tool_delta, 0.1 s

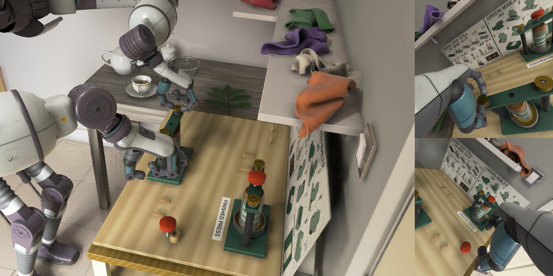R -89 611 673, 2 100 1, 99 -2 13, 29, tips 24 24 134, 25 92 135, 8 54 93. L -61 651 1058, 2 100 1, -100 3 -5, 9, tips 16 -37 134, 36 -77 136, 9 -56 87. Base. Camera 841, 3 58 81, 100 -6 0

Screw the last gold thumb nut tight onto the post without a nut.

R500500500t500500500i500500500m500500500 L500500501499500500491t500487497i500511496m500500499 B500500500
